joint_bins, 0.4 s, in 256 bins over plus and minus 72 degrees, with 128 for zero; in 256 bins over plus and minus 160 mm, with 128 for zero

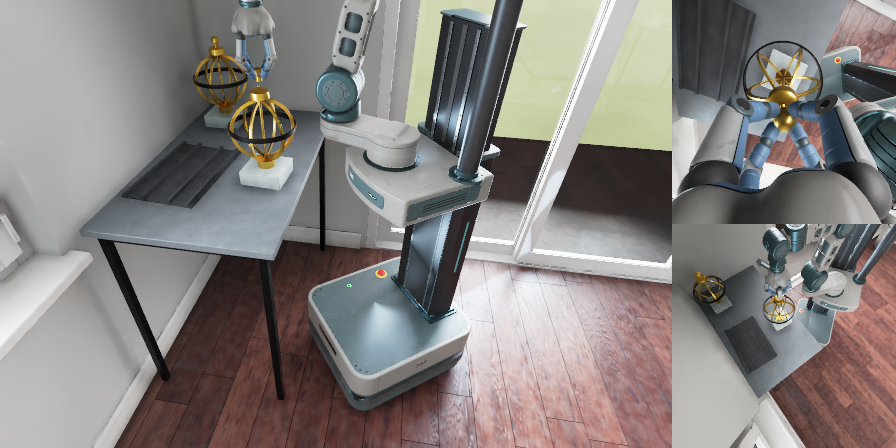R joints 58 -17 -20 113 -1 87 -157, 326 -290 1098, 0 0 -100, -46 89 0, 23, tips 0 -20 157, 21 0 157, 0 21 157, -21 0 157. Torso joints 568. Base. Camera 653 804 1457, -37 -69 -62, -89 46 2

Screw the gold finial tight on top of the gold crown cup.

128 127 129 133 129 123 128 13 128 128 128 128 128 128 128 128 128 128 128 128 128 128 128 128
